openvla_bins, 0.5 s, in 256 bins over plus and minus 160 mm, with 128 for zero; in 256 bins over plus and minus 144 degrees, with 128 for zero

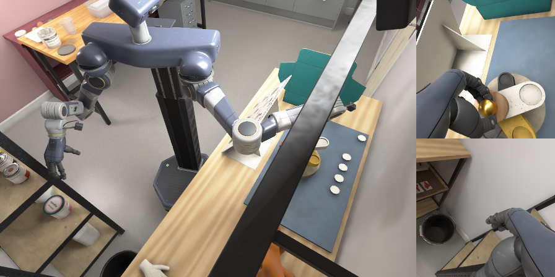R -577 110 980, 6 59 81, -22 79 -56, 96, tips 15 -12 123, 21 106 124, 4 106 125, -13 107 122, -28 104 102. L 423 -8 983, 12 79 59, 20 57 -80, 23, tips 15 -28 124, 24 -66 125, 6 -66 125, -9 -40 60, -21 -40 54. Base. Camera 1021, -6 -59 -80

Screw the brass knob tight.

128 128 128 128 128 128 255 128 128 128 128 128 128 128 128 128 128 128 128 128 128 128 129 128 127 131 160 171 23 128 128 128 128 128 128 128 128 128 127 127 126 128 127 127 128 128 128
